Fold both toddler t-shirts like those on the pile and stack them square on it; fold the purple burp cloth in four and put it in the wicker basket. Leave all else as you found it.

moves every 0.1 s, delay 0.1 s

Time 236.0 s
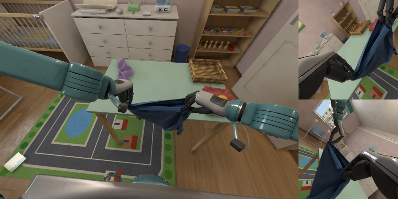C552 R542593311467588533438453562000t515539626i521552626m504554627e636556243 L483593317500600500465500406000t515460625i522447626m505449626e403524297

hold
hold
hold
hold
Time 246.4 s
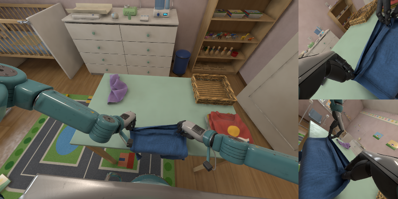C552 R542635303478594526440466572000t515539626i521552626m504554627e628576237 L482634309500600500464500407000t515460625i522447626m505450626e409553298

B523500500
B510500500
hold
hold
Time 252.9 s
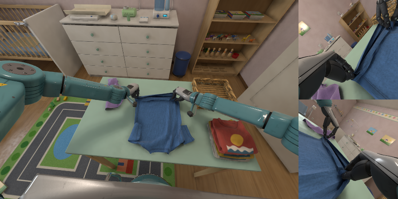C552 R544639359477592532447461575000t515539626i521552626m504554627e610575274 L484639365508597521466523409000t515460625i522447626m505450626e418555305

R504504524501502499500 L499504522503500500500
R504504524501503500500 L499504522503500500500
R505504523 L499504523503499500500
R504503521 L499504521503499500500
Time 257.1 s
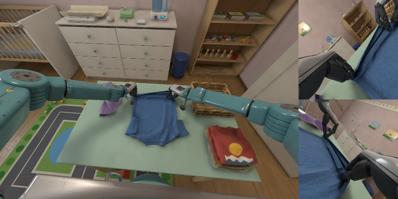C552 R539643366482595526447468579000t515539626i521552626m504554627e599571284 L480643372509597524467525409000t515460625i522447626m505450626e419560304

R502504501496502497500 L498505500498500501500
R502503500497501498500 L497504500498500501500
R503502500498501498500
hold
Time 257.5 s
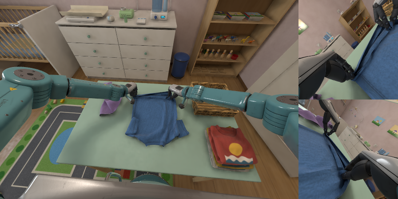C552 R539644366485597521447475581000t515539626i521552626m504554627e596567288 L480644371508598520466521408000t515460625i522447626m505450626e421559305

hold
R502502501t502525491
Rt501516494i499492496m500496496 L497502501t501488495i498507497m500500498
R503502501t501499498i500507500m500507498 Lt500503498i499494499m499490499
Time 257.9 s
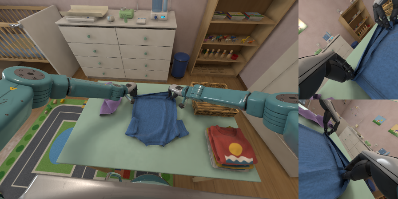C552 R539644366486597520447476581000t515539626i521553626m504554627e596566288 L480645372508598520466521408000t515460625i522447626m505450626e421559305

Rt500487498i500514499m500513499 L497501501t500514499i499484500m500483500
R503502501t501483499i501518500m500513499 L497501501t500517500i499485499m500484500
R501501501i500512500 L500500501m500489501
Rt500494500i500504499 L500501501i500497500
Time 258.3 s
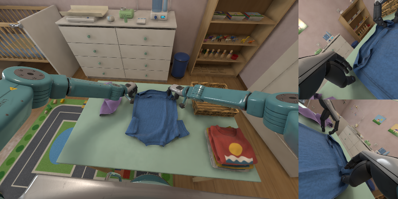C552 R540645367487597520447476581025t515528624i521568626m504567625e596566288 L479645372508598520466521408024t515472624i521432625m504433625e421559305

R500501501i500499499m500501500 L500500501t500502500m500499500
L499500501
R501500501
hold
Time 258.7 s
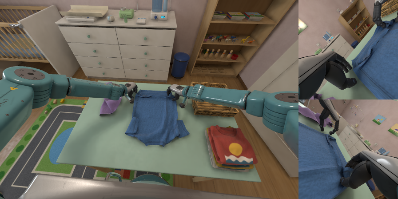C552 R541645367487597520447476581030t515524624i521569625m504570625e596566288 L479645373508598520466521408030t515476624i521431626m504431625e421559305

R500500500
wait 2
R501500501 L500500501
R503500502 L499500502
R505500503501501500500 L498500503
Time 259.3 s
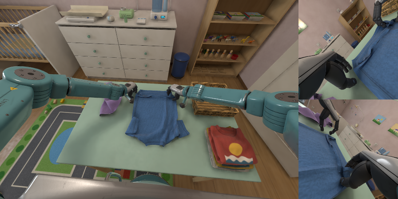C552 R541645367487597520447476582030t515524624i521569625m504569625e596565289 L479645373507598520466521408030t515476624i521431626m504431625e421559305

R506500504 L498500503
R508500505 L498500504501500500500
R507499506500501501500 L497500505
R508500507500502501500 L497500505
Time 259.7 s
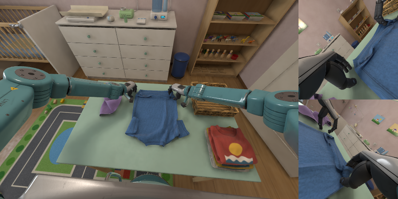C552 R543645369487597521448475582030t515524624i521569625m504569625e595565289 L478645374507598520466521408030t515476624i521431626m504431625e421559305

R509501506 L497500505
R509500506501501500500 L497500505501500500500
R508499506501501500500 L497500505
R508500506501501500500 L497500505
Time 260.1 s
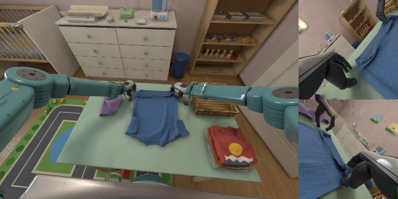C552 R547645372487597522450474583030t515524624i521569625m504569625e594563290 L476645376507598521466522409030t515476624i521431626m504431625e422560305

R508500507501502500500 L497500505501500499500
R509500506 L497500505
R508500506500501501500 L497500504
R508500506501501501500 L497499504
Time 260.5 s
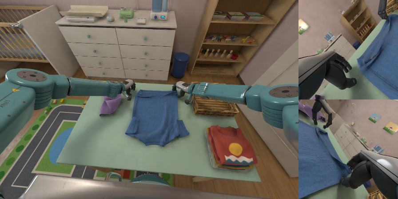C552 R551645374487596523452474583030t515524624i521569625m504569625e593562291 L475645379508597522467523409030t515476624i521431626m504431625e422561304

R506500505 L497500504
R506500503500501500500 L498500503
R503499503 L499500502501500500500
hold
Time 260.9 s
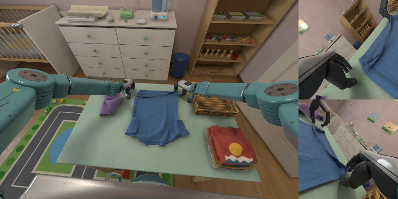C552 R554645376486596524453472584030t515524624i521569625m504569625e591561292 L474645380508597522466524409030t515476624i521431626m504431625e422561305

R500500500
hold
hold
hold
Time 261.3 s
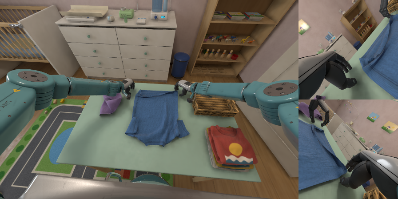C552 R554644377486596524453472584030t515524624i521569625m504569625e591561293 L474645381508597523467524409030t515476624i521431626m504431625e422561304

hold
hold
hold
R501494500t500499500i500501500 L500496500499500500500i500499500m500499500
R501487499499499499500 L501491499498501501500
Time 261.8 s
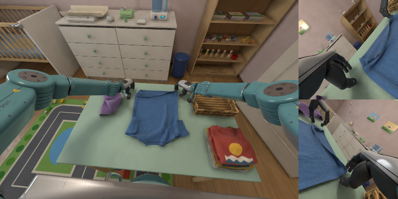C552 R554644376486596524453473584030t515524624i521569625m504569625e591561293 L474645380508597523467524409030t515476624i521431626m504431625e422561304

R502479497498497498500 L502485499497502501500
R503475495497496498500 L503482498496503501500
R502478492496495498500 L503484498496503501500
R500485489496494497500 L503489498496503502500
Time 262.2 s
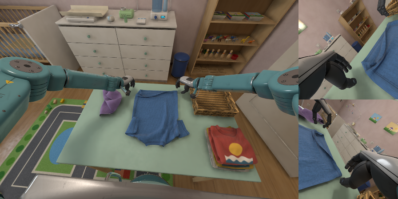C552 R555635375488597520449476583031t515524624i521570625m504569625e593551294 L475638380508598518463520409030t515476624i521430626m504430625e422554306

R497492485497494497500 L503494498
R495496481498493498500 L503497498498501501500
R493498476498492499500 L503499498498501501500
R490498473498492499500 L503498499499502501500e502498501
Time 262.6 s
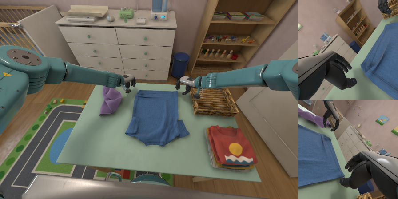C552 R554632368490598516440481578031t515524624i521570625m504569625e594542294 L476636379506599514461515409030t515476624i521430626m504430625e424548308

R487499469498492498500 L504499499499502500500e500501500
R485499466499492498500 L503500499498501500500e502500500
R484500464499492499500 L503499499498501501500e503498501
R483500462498492499500 L504499499
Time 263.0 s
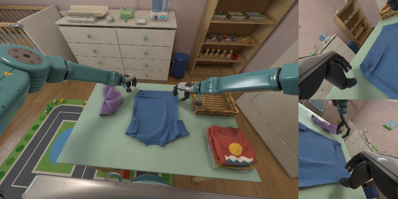C552 R548632354490599513431484571031t515524624i521570625m504569625e602540291 L477636378506599512459513410030t515476624i521430626m504430625e425547308

R481500462498492499500 L504499499499501501500
R480499463498492499500 L503499499499502501500
R479500464498492499500 L504499499499502501500e503499501
R478500465498492498500 L504500499498501500500e503500500
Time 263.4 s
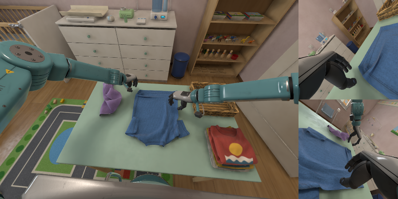C552 R540631338491599509423487562031t515524624i521570625m504569625e609542286 L479635378504599510456511411030t515476624i521430626m504430625e427545309

R478500468498492498500 L503500499498501500500e504499501
R478499472498492499500 L504499499e504498501
R477500475498492499500 L505500498499501501500e504499501
R477500480499493499500 L505500498498501501500e504499501
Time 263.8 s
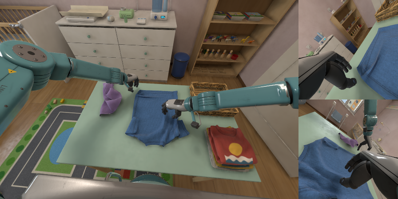C552 R530631324493600506416491553031t515524624i521570625m504569625e609544286 L481635377504600508455509411030t515476624i521430626m504430625e429545309

R477500485499493499500 L505500498498501501500e503500501
R477501490498493498500e478492514 L505500498499501501500
R472501494499494498500e472492516 L507500497499502501500
R467501496499495499500e469497516 L508501495e503502500
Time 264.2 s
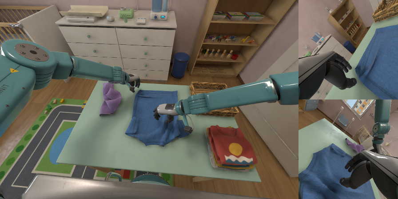C552 R520631318495600503410494544031t515524624i521570625m504569625e602543290 L483635376503600506453506412030t515476624i521430626m504430625e430545310

R462503496499495498500 L509502494498501501500e501505500
R458503498500494498500 L508502494e501505500
R457504499500494499500 L509502494498501500500e502504500
R459504499499495499500e462507509 L510502494e502505500
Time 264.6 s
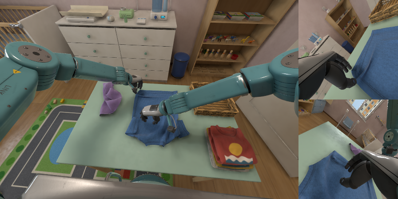C552 R503633317497600502407497536031t515524624i521570625m504569625e586542297 L487636373502600503452504412030t515476624i521430626m504430625e431546310

R463506499499495499500e468512505 L509503494499501501500e503505500
R468507499500495499500e471513503 L508503495498501501500e503505500
R476508500500495499500e477511501 L506504496498501501500e503506500
R484509500500496499500e484511500 L504507498e502508499
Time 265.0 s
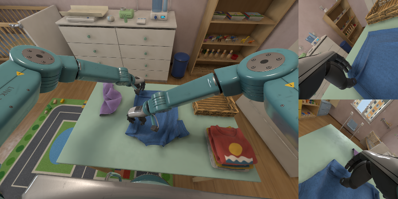C552 R488635316499600501404499529031t515524624i521570625m504569625e571545300 L490637371501600500451501413030t515476624i521430626m504430625e432548310

R492514500500497499500e493518498 L502512499e502514498
R498519500e500524496 L501517500e503516498
R501519500e502523496 L500518500e505514498
R501515501e502518496 L500514500e505511499
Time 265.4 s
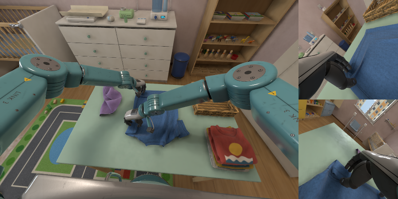C552 R485642316501600500403500526031t515524624i521570625m504569625e567552299 L491643371500600500450500413030t515476624i521430626m504430625e434553309

R500508500 L499507500e503506500
R500503500 Le501502500
hold
hold
R500501499500500502500 L500501500
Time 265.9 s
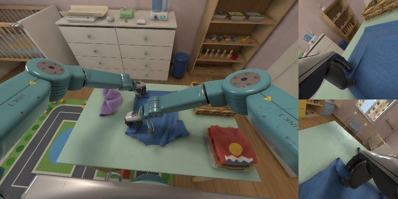C552 R485645317500600501403500526031t515524624i521570625m504569625e567557298 L491645371500600500450500413030t515476624i521430626m504430625e435556309

R500502499501500503500e508510497 L500502500
R501502500501500503500e510513496
R501502501501500503500e509511496 L500501500
Re505507498 L500501500
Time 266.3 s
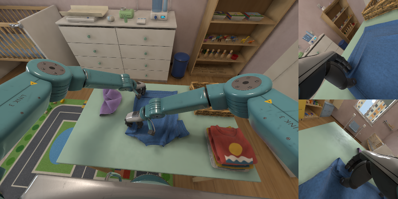C552 R485646317497600501403497526031t515524624i521570625m504569625e570561297 L491646371500600500450500413030t515476624i521430626m504430625e435557309

hold
hold
hold
hold
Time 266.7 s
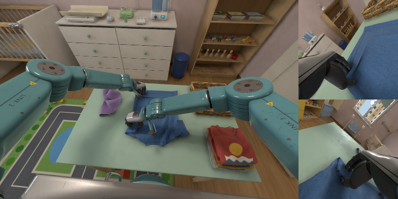C552 R485646317495600502404495526031t515524624i521570625m504569625e571562297 L491646370500600500450500413030t515476624i521430626m504430625e435557309

Rt500502500i500498500m500497500 Lt500498500i500503500m500502500
Rt500505500i500496500m500495500 Lt500496500i500506500m500505500
R499500500m500495500
Rt500504500i500496500m500495500 Lt500496500i500506500m500505500
Rt500504500i500496500m500495500 Lt500497500i500506500m500505500
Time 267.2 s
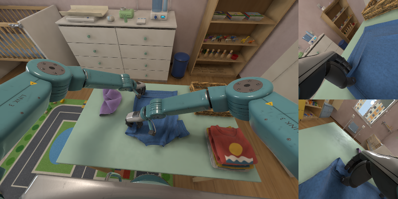C552 R485646317495600502404495526022t515528624i521566625m504565625e571562297 L491646370500600500450500413022t515472624i521436626m504435625e435557309

Ri500496500m500495500 Lt500497500i500506500m500505500
Rt500504500i500496500m500495500 Lt500497500i500506499m500505500
Rt500504500i500496500m500495500 Lt500497500i500506499m500505500
Ri500496500m500495500 Lt500496500i500505500m500505500
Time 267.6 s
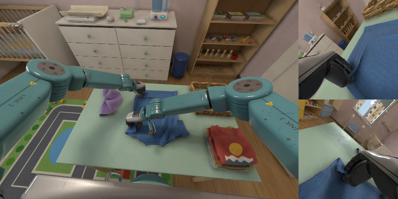C552 R485646317495600502404495526013t516532624i521561625m504559626e571562297 L491646370500600500450500413012t516469624i521443625m504441625e435557309

Rt500504500i500496500m500494500 Lt500496500i500504500m500505500
Rt499504500i500495500m500494500 Lt500496500i500504500m500505500
Rt499504500i500495500m500494499 Lt499496500i500505500m500505500
Rt500504500i500495500m500494499 Lt499496500i500505500m500505500
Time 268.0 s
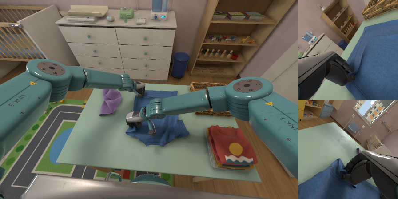C552 R485646317495600502404495526003t515536624i521556625m504553626e571562297 L491646370500600500450500413003t516465624i521448625m504447625e435557309

Rt500505500i500495500m500494500 Lt500495500i500505499m500505500
Rt500506500i500494500 Lt500495500m500505500
Rt500504499i500493498
Rt500508498i499494498m501496498 Lt501490497i499507497m500503498
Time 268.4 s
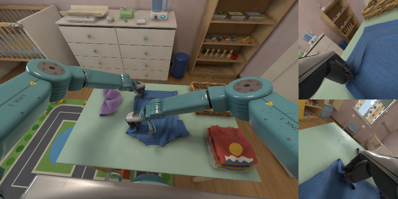C552 R485646317495600502404495526000t515536626i522554627m504549627e571562297 L491646370500600500450500413000t515464625i522450625m504451626e435557309

Rt501515495i499492497m501494497 Lt502482494i498512495m501506496
Rt502523492i498489495m501493495 Lt502477491i497515493m501508495
Rt502525491i499487495m501492495
hold
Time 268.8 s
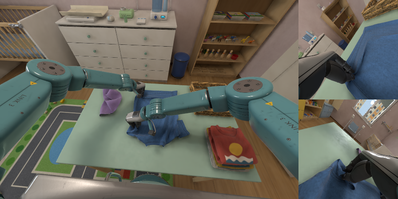C552 R485646317495600502404495526000t515536626i520549625m504548626e571562297 L491646370500600500450500413000t515463625i524452625m505452625e435557309

Li494512495
R499501500i496490495
hold
R499500500 Li496513494m500507497
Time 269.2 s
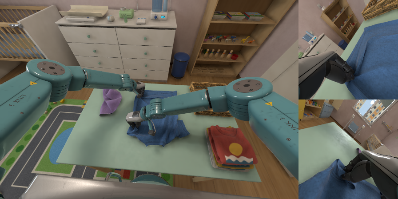C552 R485646317495600502404495526000t515537626i524548625m506548626e571562297 L491646370500600500450500413000t514462625i522452625m505452625e435557309

R499500500
hold
R499501500 Li494510495
hold
R499500500
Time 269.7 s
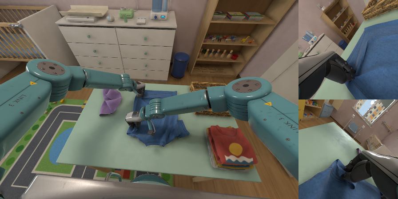C552 R484646317495600502404495526000t515538625i523549625m506549626e570562297 L491646370500600500450500413000t515462625i526453624m504452626e435557309

R499500500
R498500501
L500501500
hold
hold
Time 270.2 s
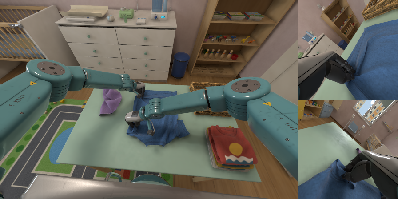C552 R484646317495600502404495526000t515538625i523549625m506549626e570562297 L491646370500600500450500413000t515462625i526453625m504452626e435557309

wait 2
R500499500 L500497501
R500497500 L499493502501500500500
R500494500 L498490503502500499500
R500492500 L497488504502500498500
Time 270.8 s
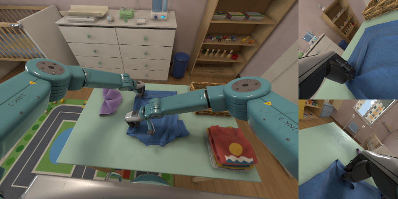C552 R484645317495600502404495526000t515538625i523549625m506549626e570562297 L491645371500600501450501413000t515462625i526453625m504452626e434556309

R501491500 L496489505503500498500
R502491500 L496491507504500498500
R502491500500499501500 L495495509505500497500
R502492500500499502500 L494499510505500497500
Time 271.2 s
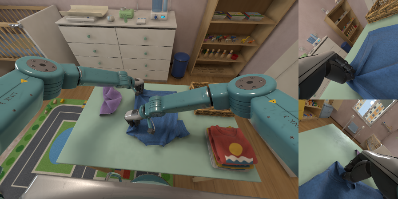C552 R484642317495600502404495526000t515538625i523549625m506549626e571560297 L489640373503600505450506413000t515462625i526453624m504452626e431555308

R502493500500499502500 L493501511505500497500
R503494501500499501500 L492501512505500497500
R503495501500498501500 L492502513505500497500
R503496500 L493502513504500498500
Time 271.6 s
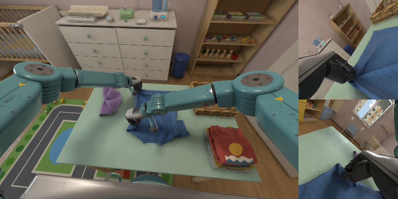C552 R485638317493600502403493524000t515538625i523549625m506549626e573557298 L487640378508599513451515414000t515462625i526453624m504452626e428558307

R503497499500499501500 L494502510503500499500
L496501507503500499500
L497501504
R500500500
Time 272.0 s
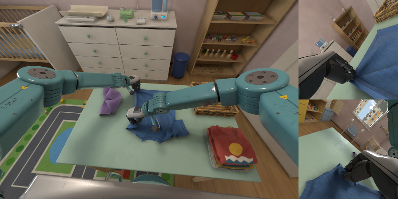C552 R486637317492600502403491523000t515538625i523549625m506549626e575556298 L484641382510598518451520415000t515462625i526453624m504452626e428561306

hold
hold
hold
R501498500500499501500 L502498500
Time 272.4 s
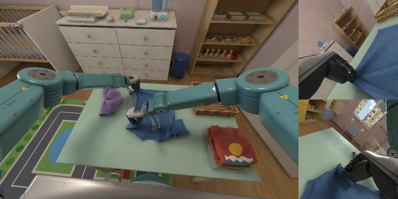C552 R486637317492600502403491523000t515538625i523549625m506549626e575556298 L484641383510598518451521415000t515462625i526453624m504452626e428561306

R503497501500499502500 L505495500
R507495503500498503500e510500498 L508493499500499500500
R509494503500497504500e511500498 L510492498
R510494504501496504500e513499498 L512492498500499500500
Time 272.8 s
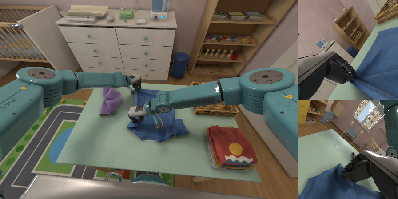C552 R488635318488599502403488520000t515538625i523549625m506549626e577555298 L486639382510598518452521415000t515462625i526453624m504452626e428561306

R511495505501496505500e514501497 L514491498500499500500
R512496505501496506500e517508494 L514493498500498500500
R512498505501496506500e520517490 L515495497
R512500505501496506500 L514499497500499500500
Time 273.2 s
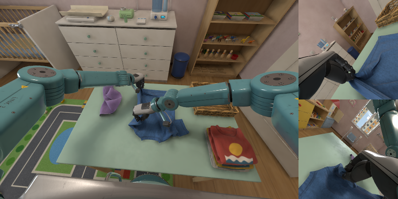C552 R492633320480598503403480514000t515538625i523549625m506549626e584556296 L492636382510598518454521414000t515462625i526453624m504452626e430560307

R513501504501496506500 L514501498500498500500
R513503503501496506500 L514502498
R514505503501495506500 L515504498501498499500
R514508503500495507500 L514506498
